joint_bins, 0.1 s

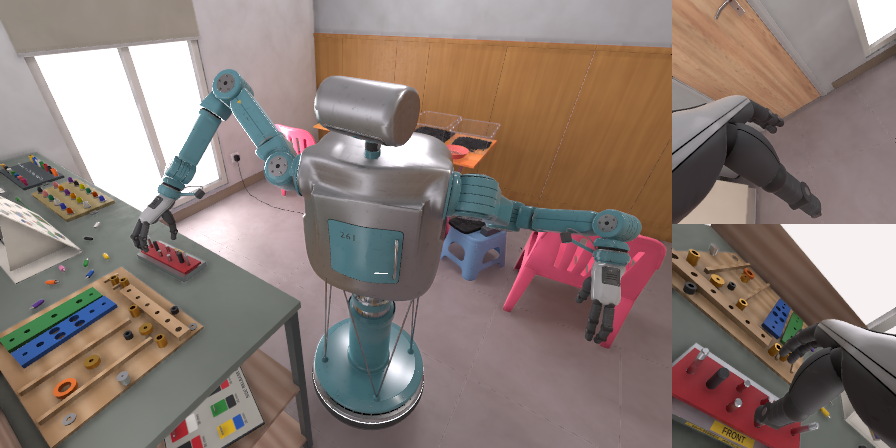R joints 51 140 -87 122 35 7 69, 262 -596 92, 14 -6 -99, 95 -28 15, 73, tips 15 3 124, 24 91 125, 6 91 125. L joints -42 19 88 124 90 -88 -37, 145 540 50, 0 0 -100, -100 0 0, 96, tips 15 12 123, 21 -106 124, 4 -106 125. Torso joints 217. Base. Camera 832 165 676, -78 -28 -56, -33 94 -1

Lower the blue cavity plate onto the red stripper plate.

128 121 139 130 136 105 136 192 128 128 128 128 128 128 128 128 128 128 128 128 128 128 128 128 255 128 128 128 128 128 128 128 128 128 128 128 128 128
